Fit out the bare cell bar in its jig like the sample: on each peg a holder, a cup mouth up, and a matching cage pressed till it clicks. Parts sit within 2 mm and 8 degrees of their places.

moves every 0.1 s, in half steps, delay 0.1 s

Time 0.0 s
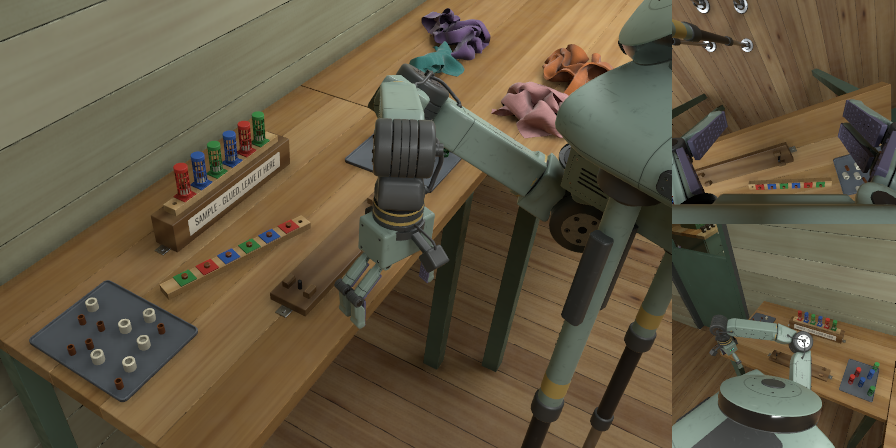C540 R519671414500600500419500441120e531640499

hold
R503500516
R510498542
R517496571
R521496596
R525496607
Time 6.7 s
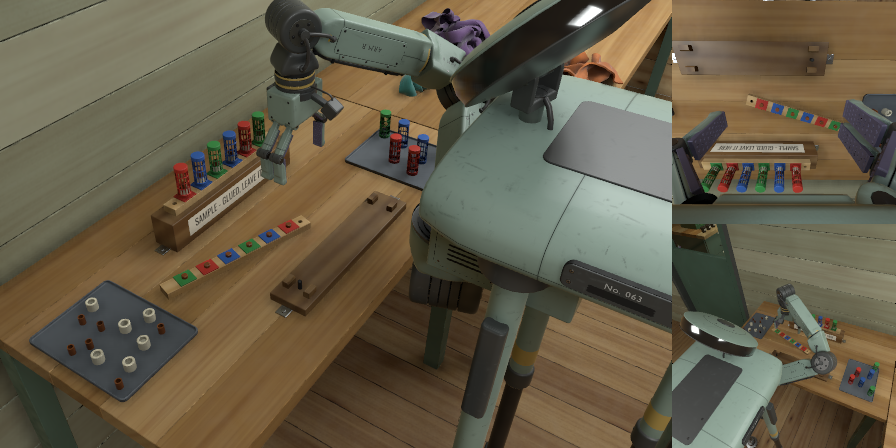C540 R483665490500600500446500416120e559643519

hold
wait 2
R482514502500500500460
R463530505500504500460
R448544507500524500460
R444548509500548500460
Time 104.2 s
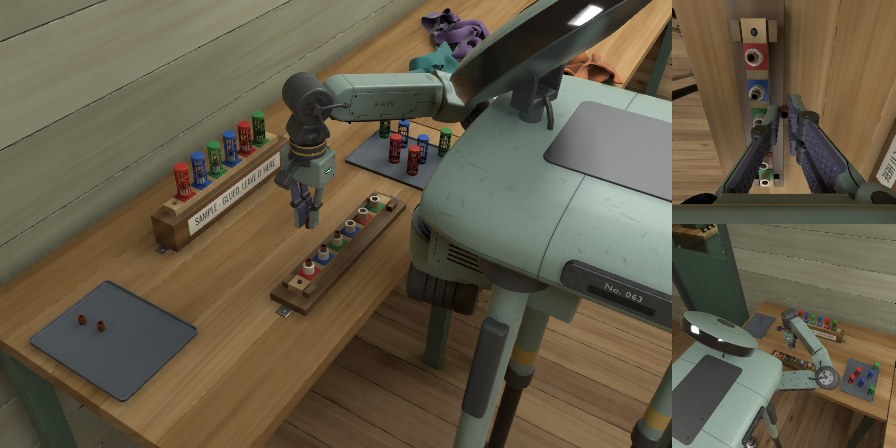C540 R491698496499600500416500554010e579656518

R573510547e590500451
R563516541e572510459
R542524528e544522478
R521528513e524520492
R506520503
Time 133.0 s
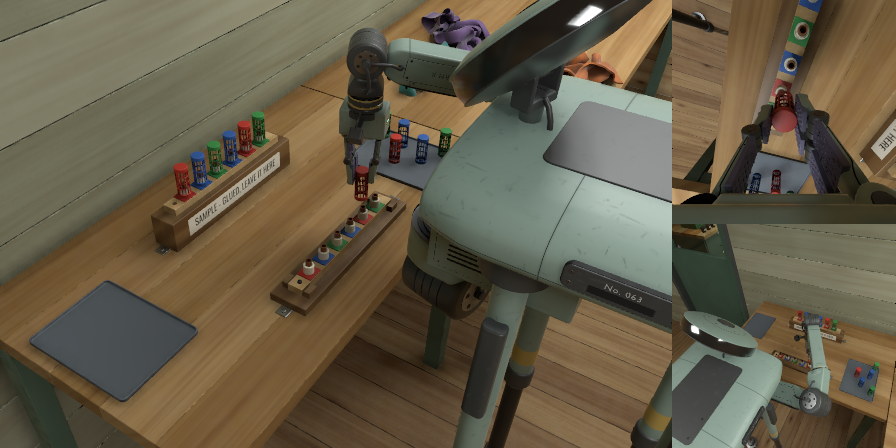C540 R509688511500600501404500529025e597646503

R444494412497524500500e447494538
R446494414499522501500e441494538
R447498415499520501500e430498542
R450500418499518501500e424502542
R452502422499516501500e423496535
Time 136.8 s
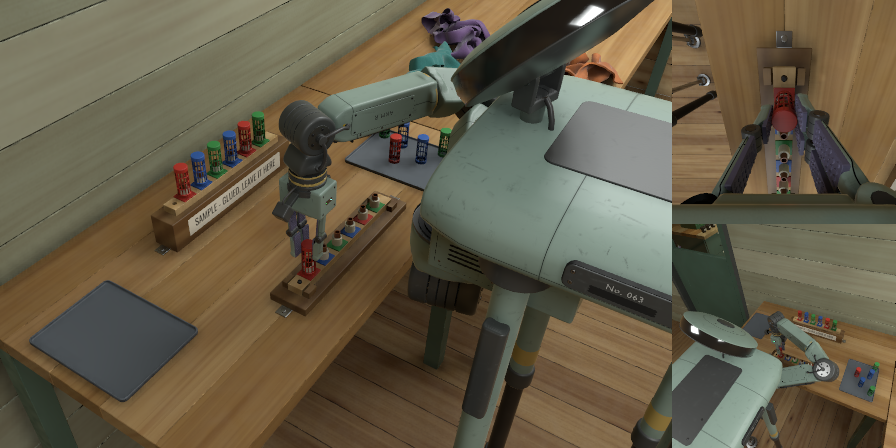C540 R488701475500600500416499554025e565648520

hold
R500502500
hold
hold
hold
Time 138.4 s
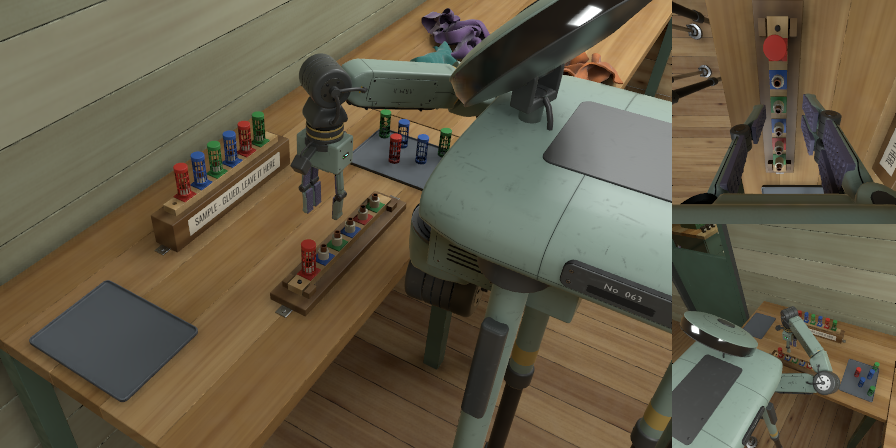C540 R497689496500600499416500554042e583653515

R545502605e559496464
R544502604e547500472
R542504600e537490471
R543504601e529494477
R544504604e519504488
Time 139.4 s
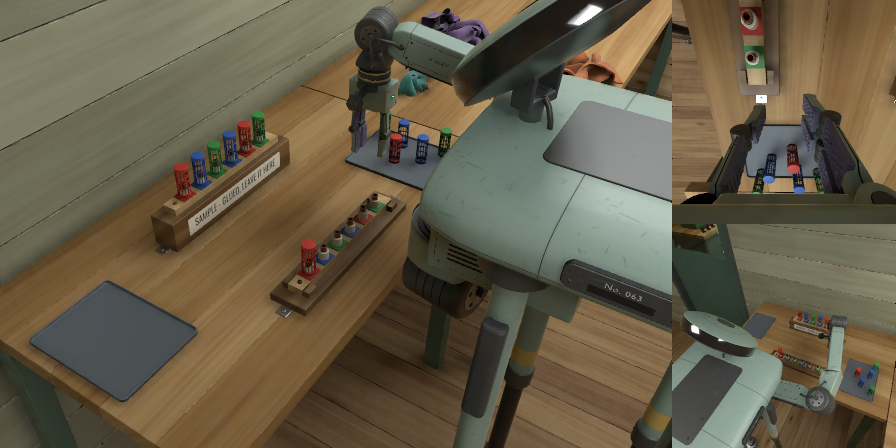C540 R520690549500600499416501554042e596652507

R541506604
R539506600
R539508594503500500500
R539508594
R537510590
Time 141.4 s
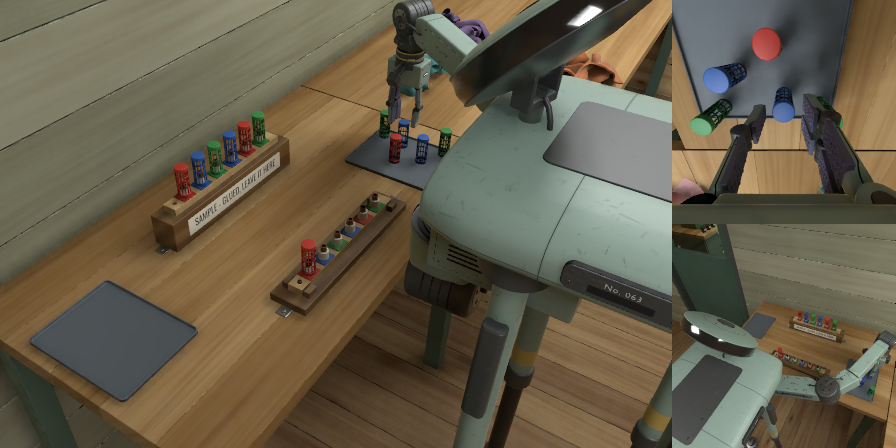C540 R540706597500600500416500554042e582663519

R500516500
hold
R500500500
R500500500500500500474
hold
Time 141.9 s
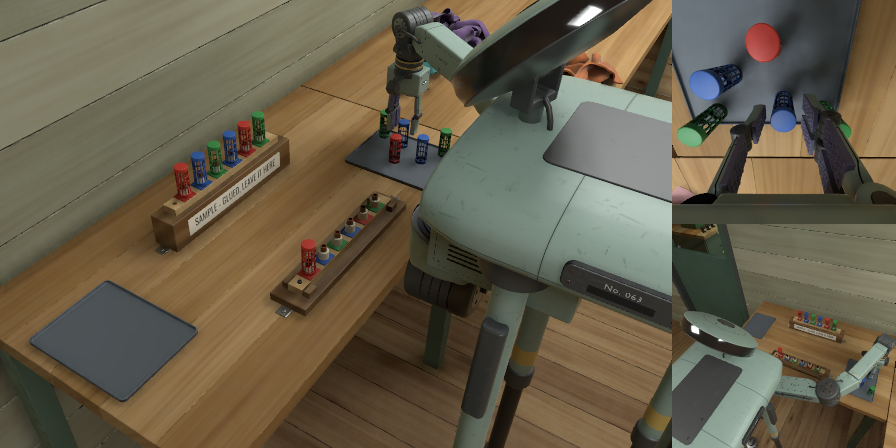C540 R540709597500600500416500554041e583664519

hold
hold
hold
hold
hold
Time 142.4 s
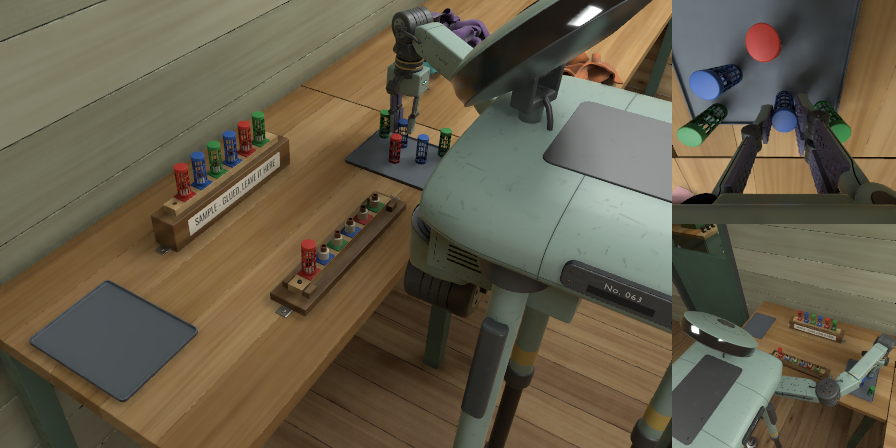C540 R540709597500600500416500554025e583664519

hold
R500488500
R501464499
R497436492
R492416479
R481414459
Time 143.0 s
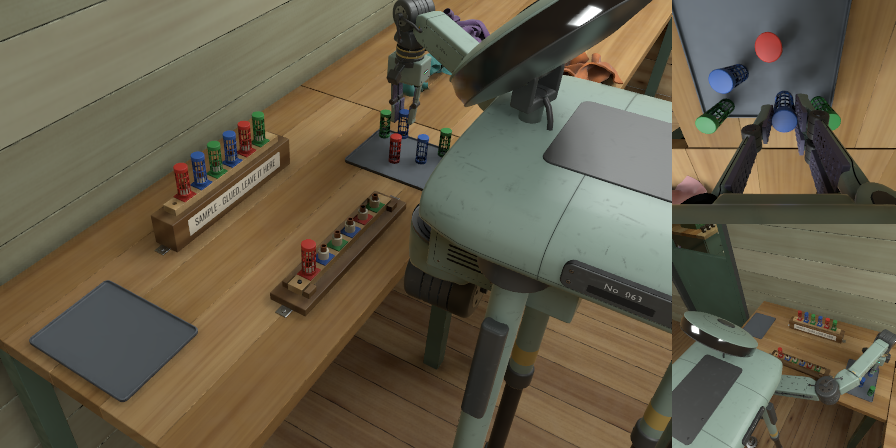C540 R539697595500600500416500554025e582659518

R474424436
R467450420
R463470407
R459488402
R459496399
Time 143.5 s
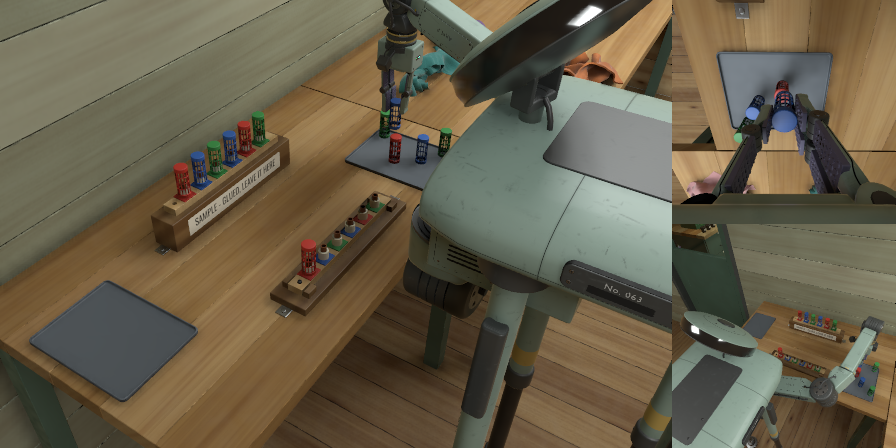C540 R531685574500600501416500554025e590651511

R458500397
R458500397
R458500397
R457500399
R458500400e509482484
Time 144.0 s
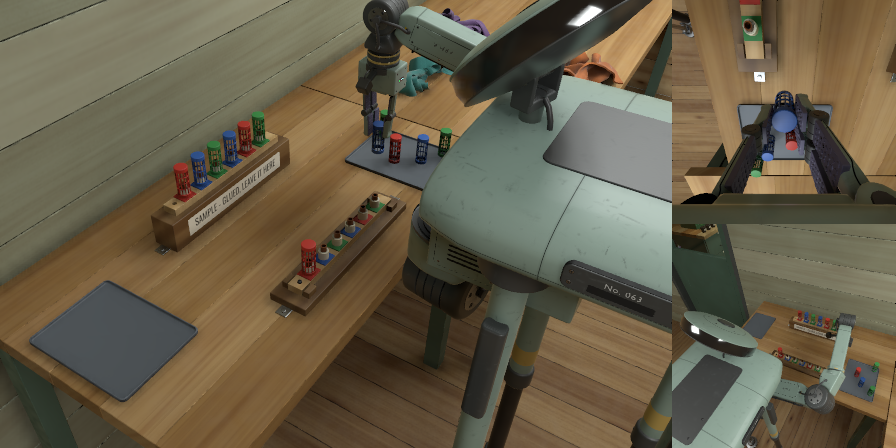C540 R520685548500600501416500554025e596649506

R458500397
R459500399
R458500400e493498505
R458502400e486502512
R459502402e481502515
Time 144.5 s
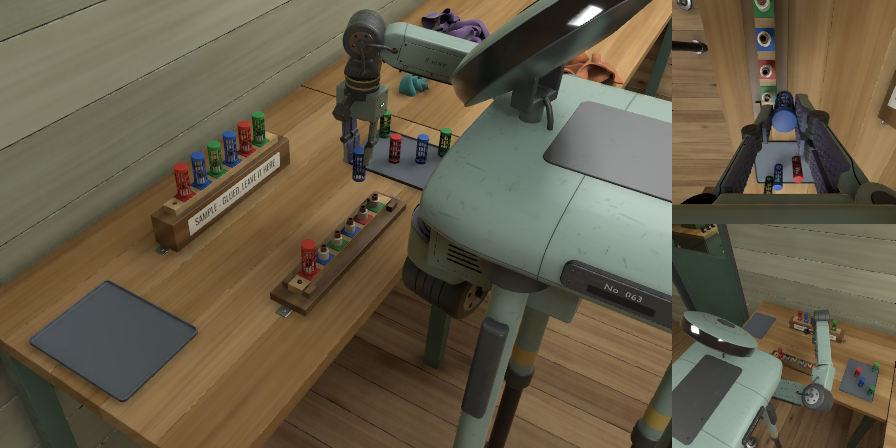C540 R509685522500600501416500554025e595646505

R458502403e474496517
R460504407e467502524
R460506407e460502529
R463508413e457498526
R466512418e449506532
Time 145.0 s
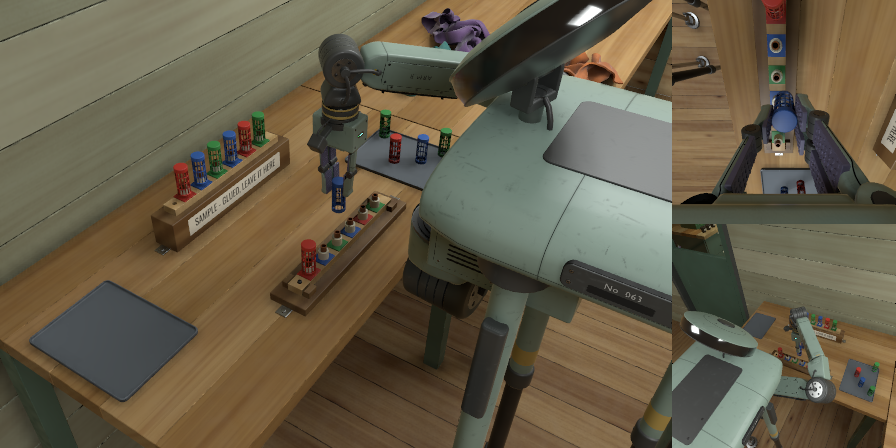C540 R499686498500600501416500554025e586645510

R469516424e451508531
R474524442
R486528468
R494526486
hold
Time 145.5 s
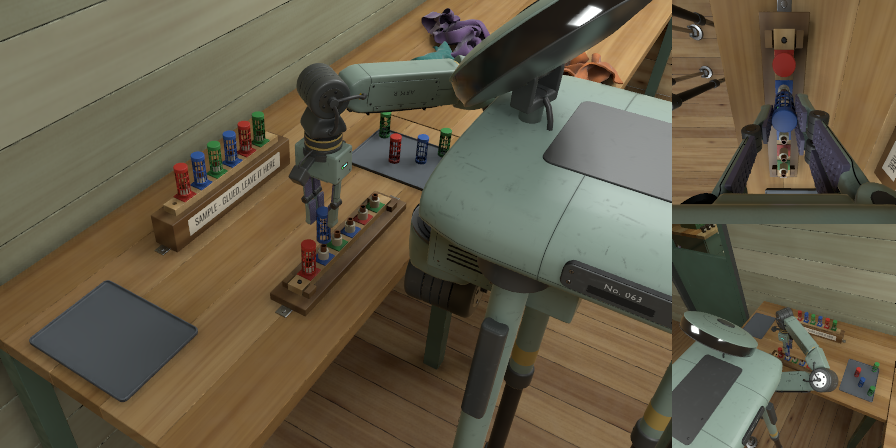C540 R494691485500600500416500554025e578645515

hold
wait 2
R500502500
R500506500
R500510500
R500510500
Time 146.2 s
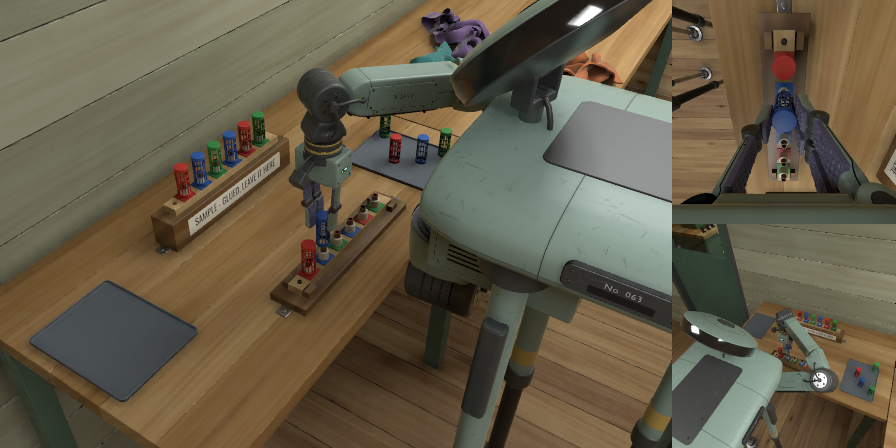C540 R494693485500600500416500554025e578646515

R501510499
R501512499
R501512501
R500510503
R500510500
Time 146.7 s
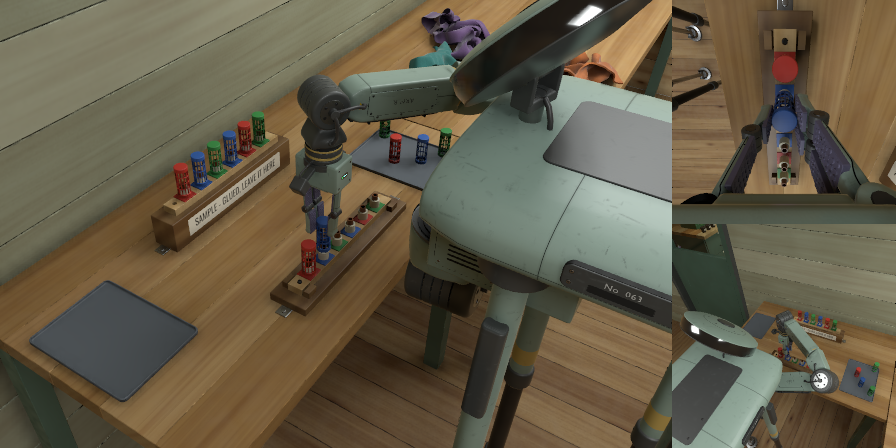C540 R494696485500600500416500554025e579647515

R500510500
R500510500
R500510500
R500512500
R500512500
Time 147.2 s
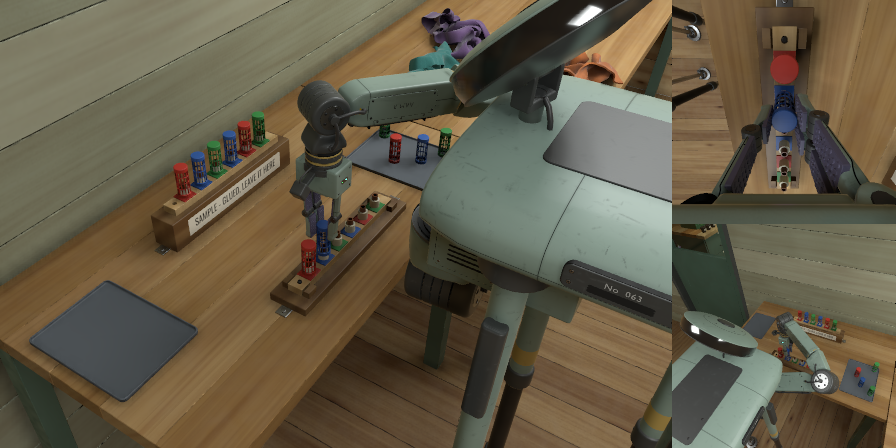C540 R494698485500600500416500554025e579649516

R500510500
R500510500
R500510500
R500510500
R500514500
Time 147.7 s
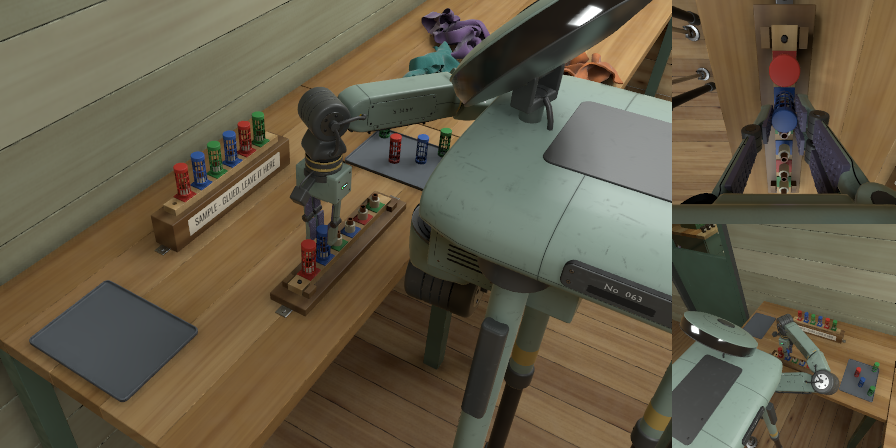C540 R494700485500600500416500554025e579649516

R500518500
R500520500
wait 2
R500510500
R500504500500500500513
hold
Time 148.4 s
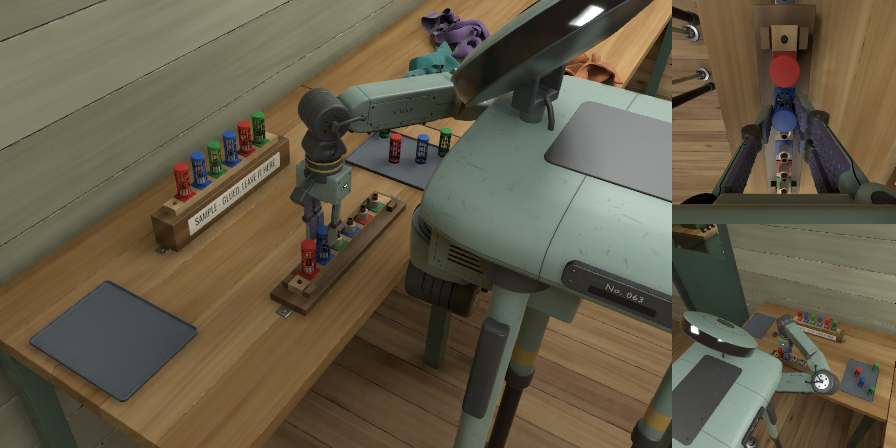C540 R494701485500600500416500554025e579650516

hold
hold
hold
hold
R500496500
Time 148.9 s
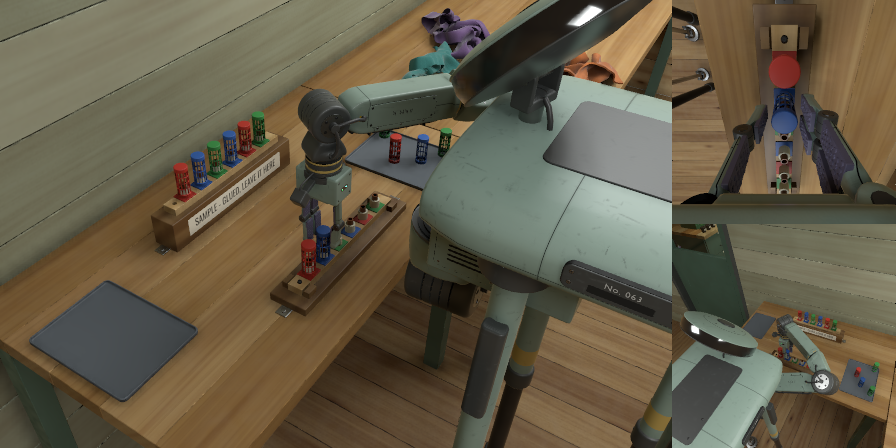C540 R494701485500600500416500554038e579650516

R500476500
R501454501500500500504
R505450507
R511460515
R526472540e532506486
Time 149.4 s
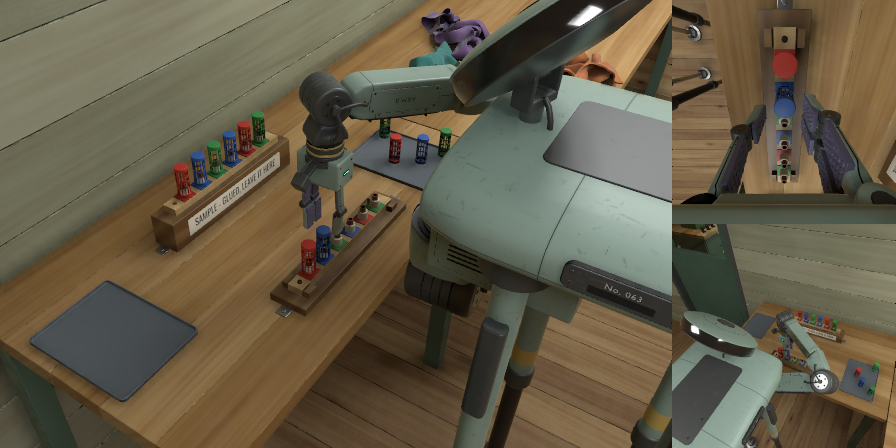C540 R495692487499600500416499554042e580648515

R544480564
R557488583e564534477
R561494590e570516461
R564500593e566506454
R564500593e558494450
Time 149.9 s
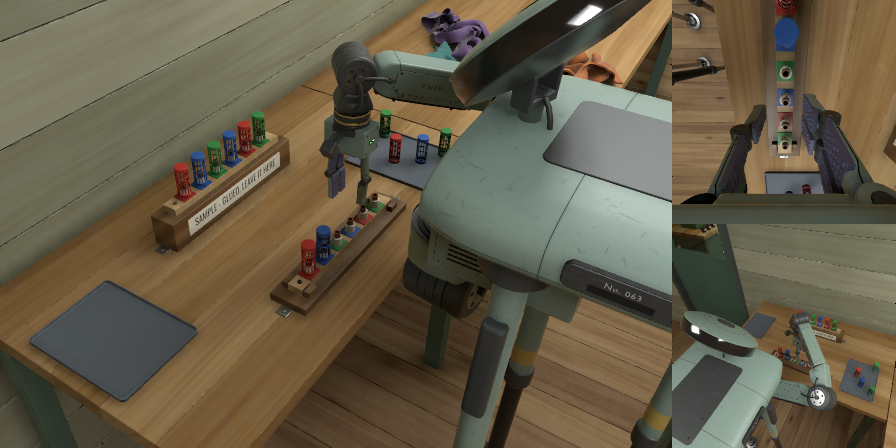C540 R509689508499600499416500554042e596653507

R563502592e546502461
R563504594e540496461
R564506596e531492466
R564504596e521500476
R564504593e514508488
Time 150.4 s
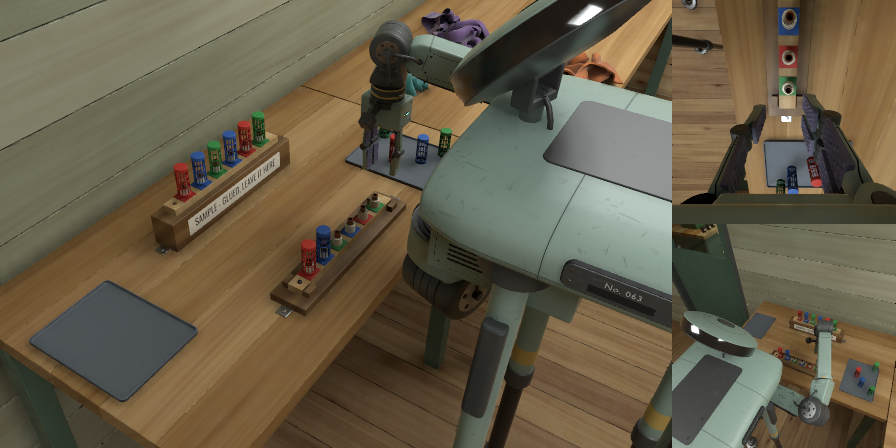C540 R526689532499600499416500554042e606653498

R563504592e509490484
R563504592e504486490
R564504596e499498501
R561506593
R559508590
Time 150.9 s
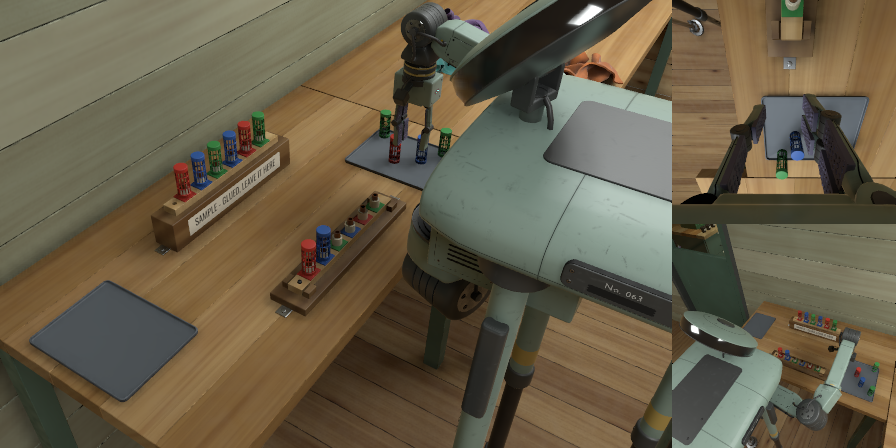C540 R543691556499600499416500554042e607653497

R558508588
R557510586
R554510584
R551512581
R549518574
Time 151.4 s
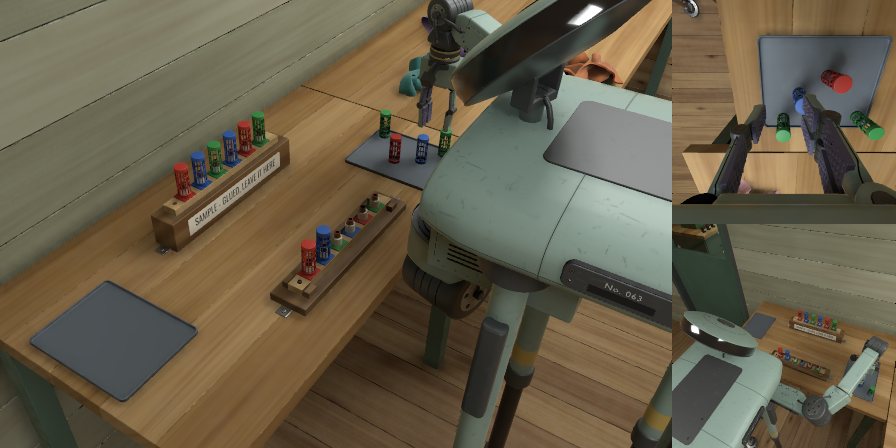C540 R558693578499600499416500554042e602657504

R542524564
R526530543
R513532525
R502522510
hold
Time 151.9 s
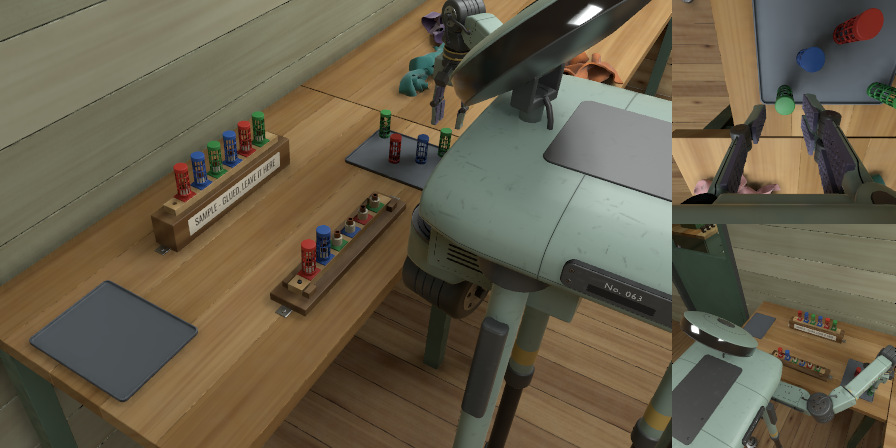C540 R564700588500600499416500554042e599660507

hold
hold
R499508499
R499518499
R500528500
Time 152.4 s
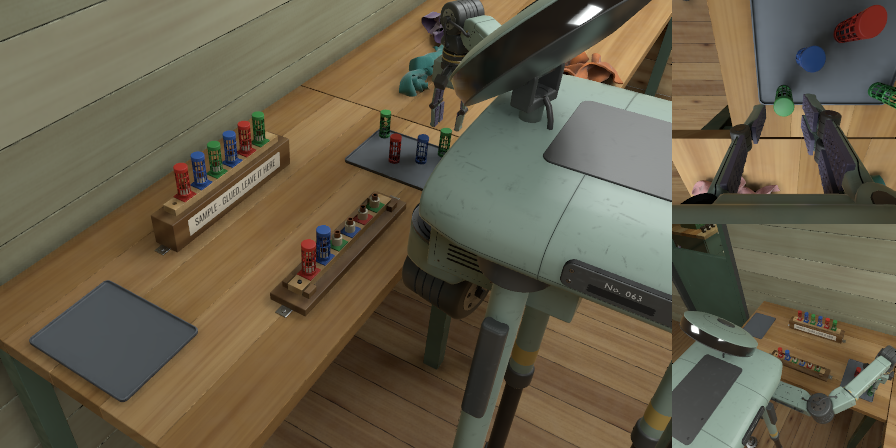C540 R564701587500600500416500554042e600661507

R500534500
R500536500
R500530500
R500518500
hold
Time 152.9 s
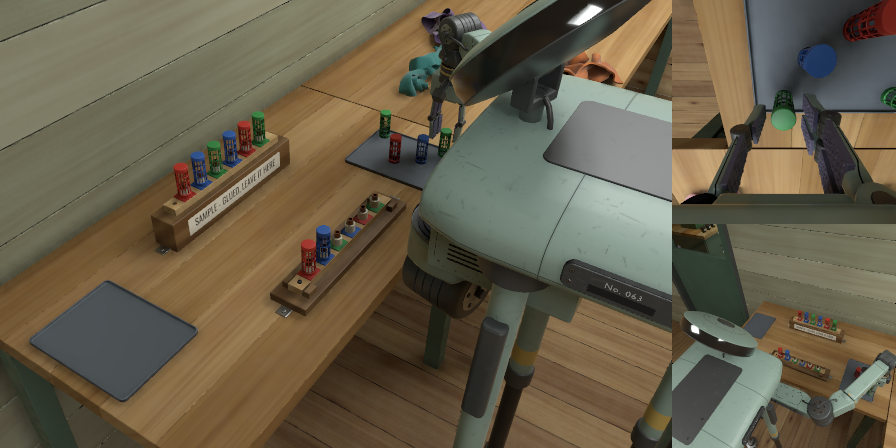C540 R564709588500600500416500554042e601665507

hold
R500500500500500500474
hold
hold
hold
hold
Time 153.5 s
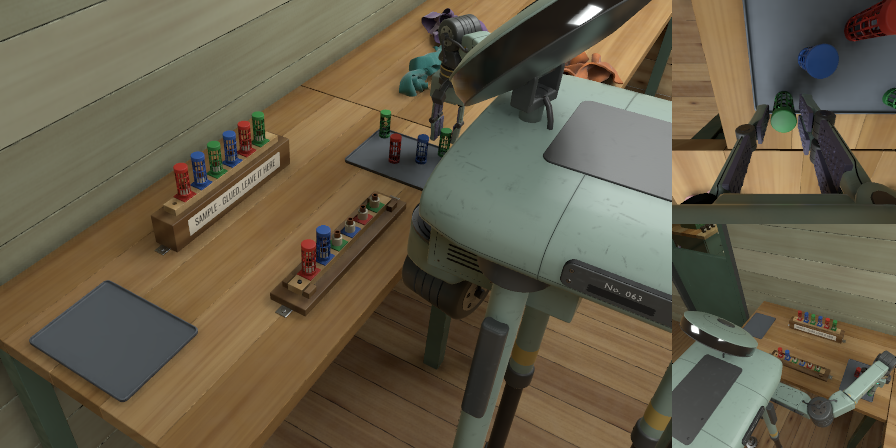C540 R564709588500600500416500554026e601665507

hold
R500494500
R500474500
R497448497
R491424486
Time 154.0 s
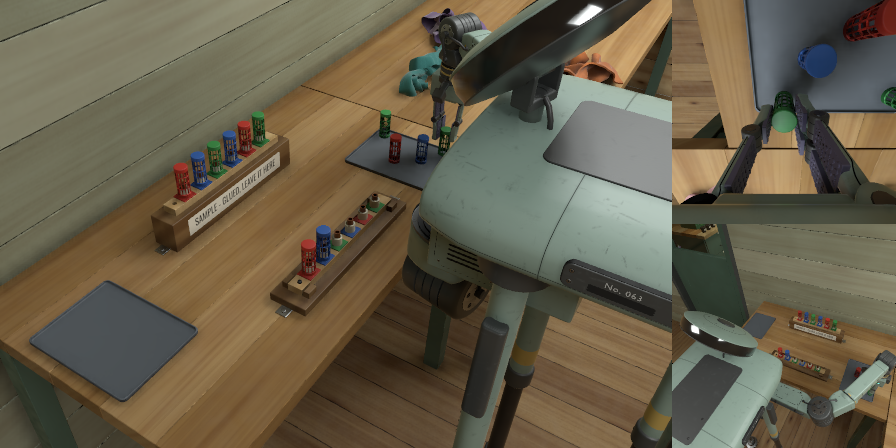C540 R564705587500600500416500554025e601662507

R480412471
R466420451
R454436432
R446462419
R439478413
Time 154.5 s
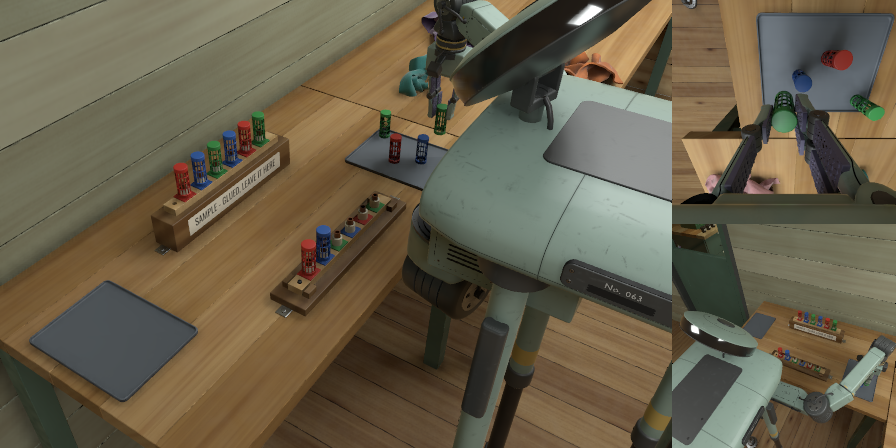C540 R556686576500600501416500554025e602653502

R436492407
R437498408
R437500408e510484480
R437500408
R434500409
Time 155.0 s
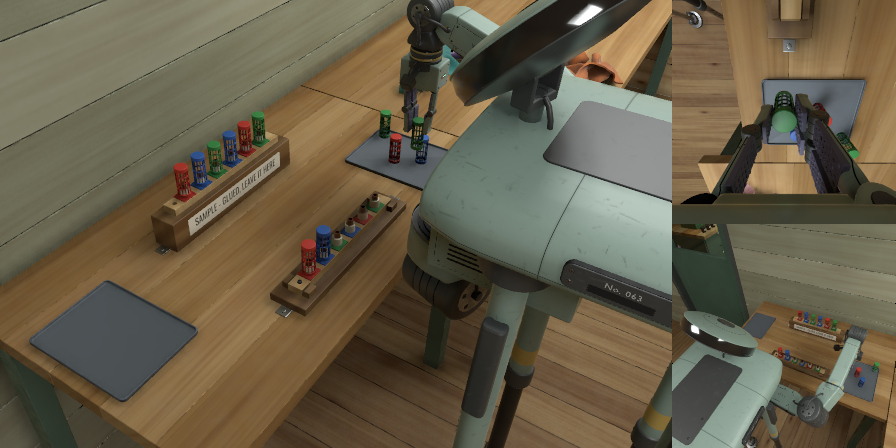C540 R540685552501600501416500554025e606649496

R437500408
R437500411e492496506
R436500410e488500513
R434502409e483502519
R439502410e476496521
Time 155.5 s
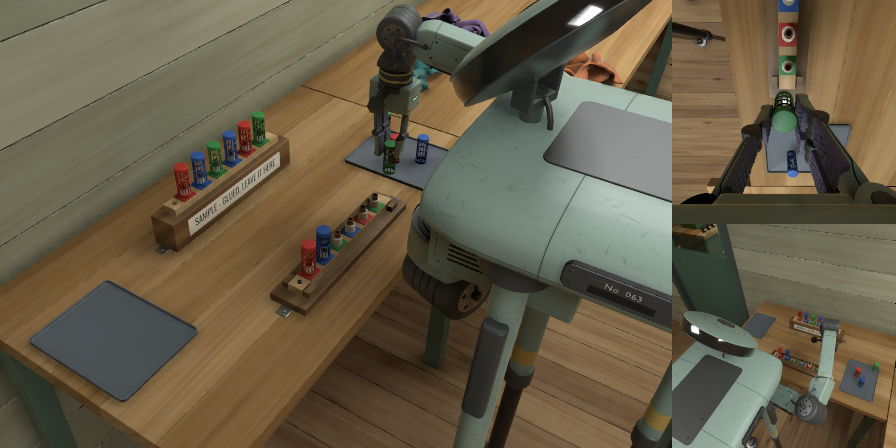C540 R523684529500600501416500554025e604647497

R442502415e472496526
R442504418e465500533
R442508418e461494532
R445510421e454500536
R450514428e451508542
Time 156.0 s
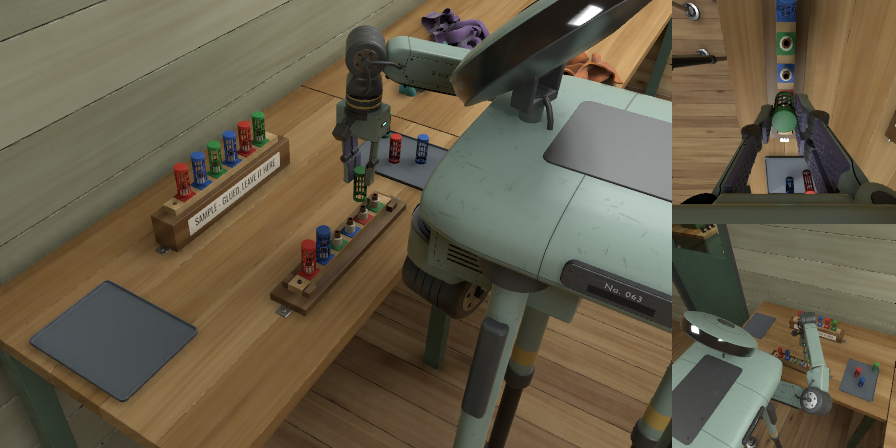C540 R508686507500600501416500554025e595645505

R457520440e458504532
R471526460e473500518
R486528479
R495520493
R499508499500500500500
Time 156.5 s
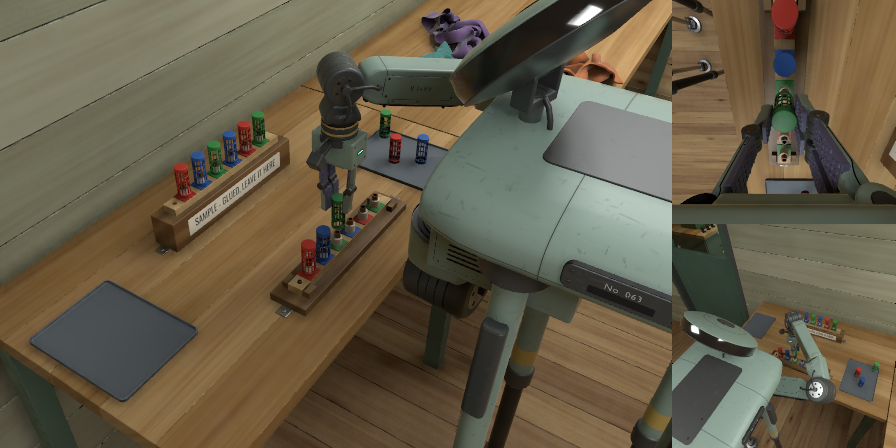C540 R501691495500600500416500554025e588647509

hold
hold
R500502500
R499506501
R499510501
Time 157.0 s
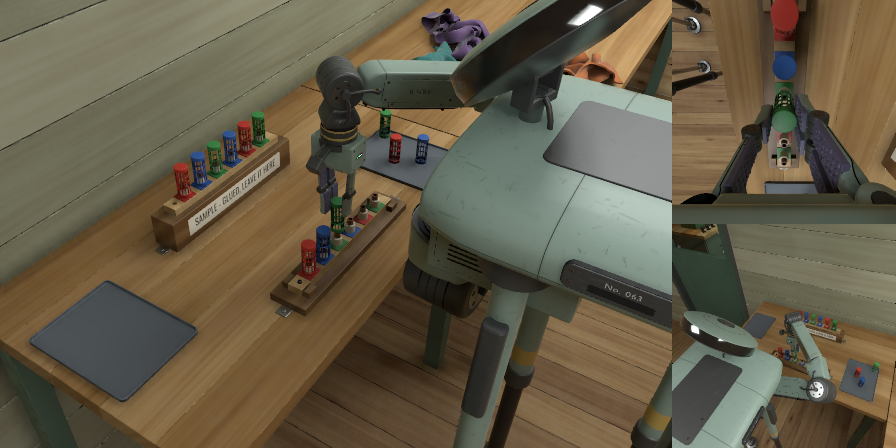C540 R500692495500600500416500554025e588646510

R500512500
R500510500
R500510500
R500510500
R500510500
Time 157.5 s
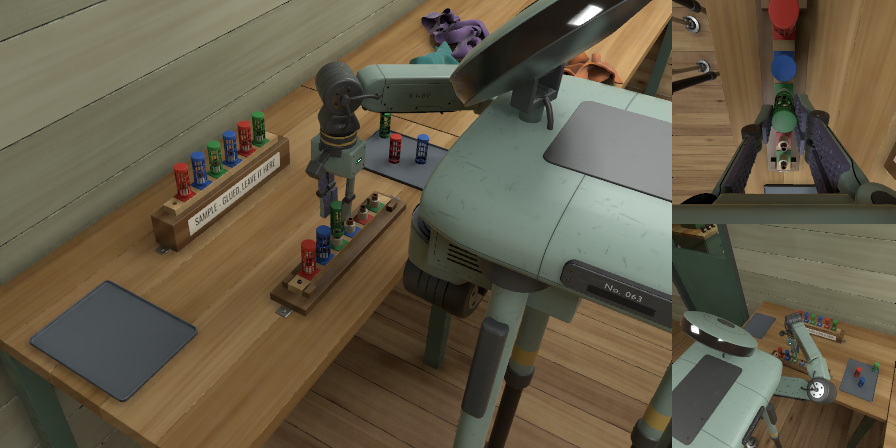C540 R500695495500600500416500554025e588648510

R500510500
R500512500
R500512500
R500510500
R500510500
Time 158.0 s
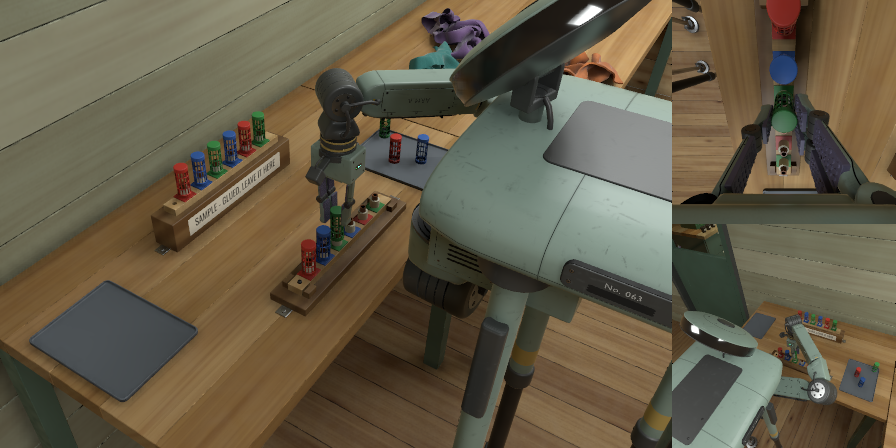C540 R500698496500600500416500554025e588649511

R500510500
R500510500
R500510500
R500510500
R500510500
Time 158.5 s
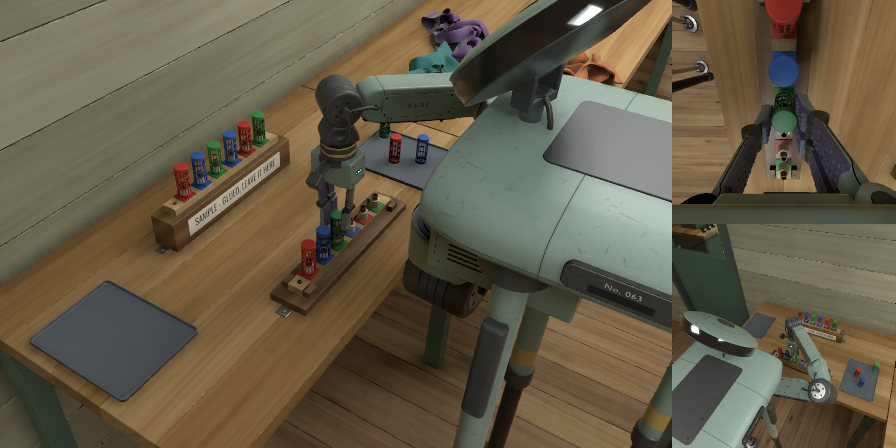C540 R500700496500600500416500554025e589650511

R500512500
R500516500
R500518500
hold
hold
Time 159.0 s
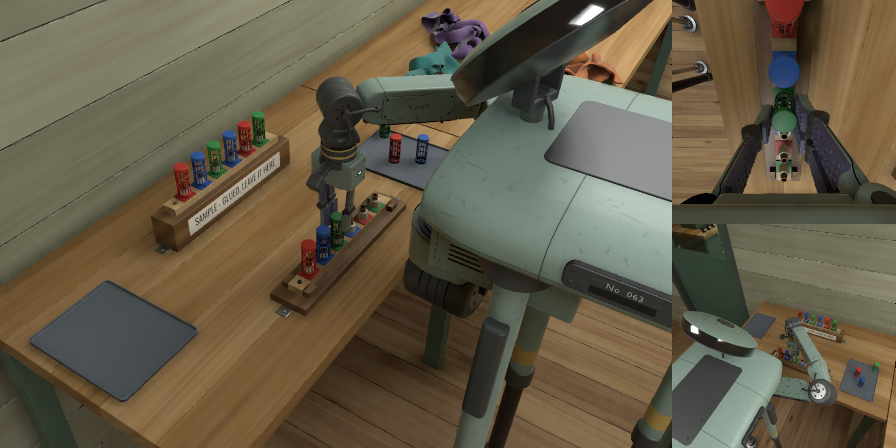C540 R500701495500600500416500554025e589650511

R500510500
R500504500500500500513
hold
hold
hold
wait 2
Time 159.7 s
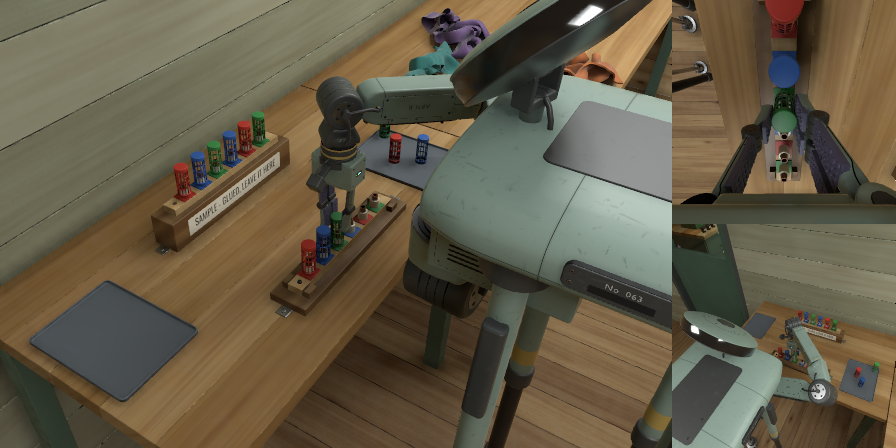C540 R500701495500600500416500554025e589650511

hold
hold
hold
hold
R500496500
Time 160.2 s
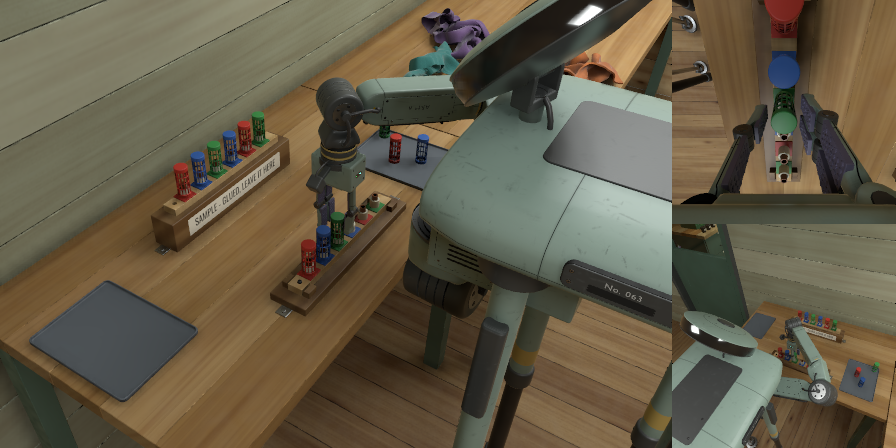C540 R500701495500600500416500554038e589650511

R500476500
R500456500500500500504
R503452506
R509460517
R522470541
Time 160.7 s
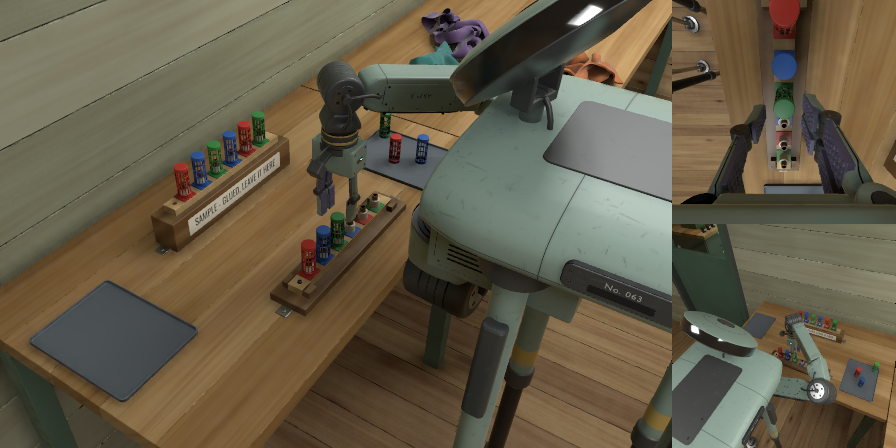C540 R501692497500600500416500554042e589648510

R537480563e533518484
R548490581e540526482
R553496591e544512472
R554500595e541500467
R557500598e533504473
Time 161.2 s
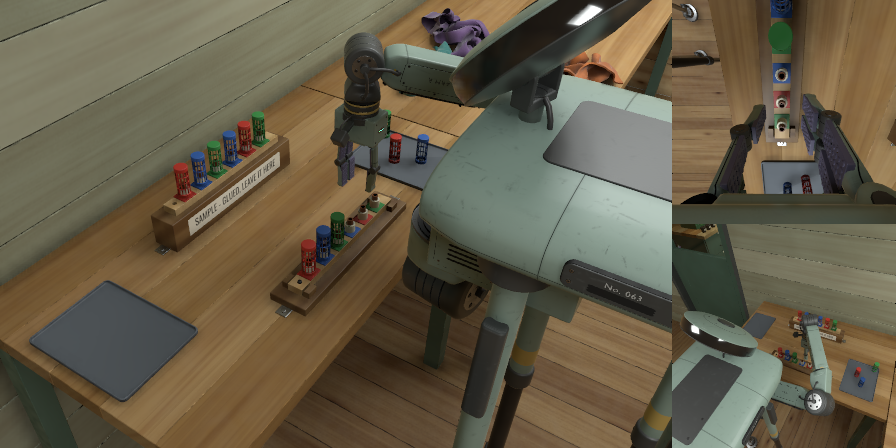C540 R513689518500600499416500554042e600652504

R557502595e523512483
R554504595e519494479
R554506595e513488482
R557506598e507498493
R556508596
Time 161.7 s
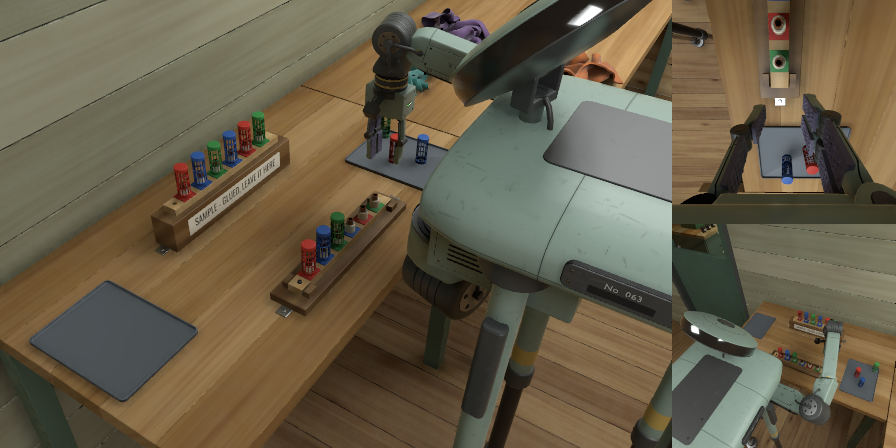C540 R528690543500600499416500554042e604652500

R554508595
R551508589
R550510588
R547512585e485494511
R545514581e482482508
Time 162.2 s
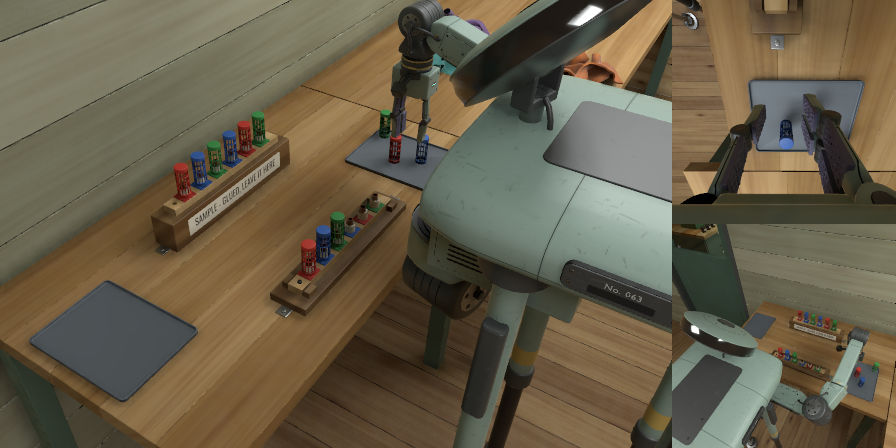C540 R542692566500600499416500554042e602655503

R542516576e481488512
R537522566e484508518
R522530544e492516515
R510532522
R500520508
